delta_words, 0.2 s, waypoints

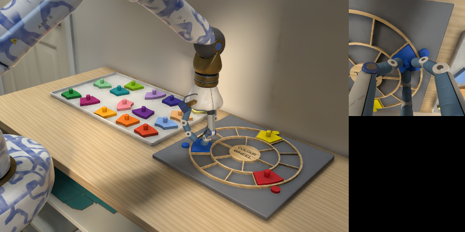R 84 494 878, -2 100 -2, -37 2 93, 21, tips 0 -18 146, 16 9 146, -16 9 146. Base. Camera 543, 1 44 90, 100 -3 0

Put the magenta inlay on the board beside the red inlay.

R left 9 up 26 away 7 tipaway 0 open 1t500499501i500500500m500500500
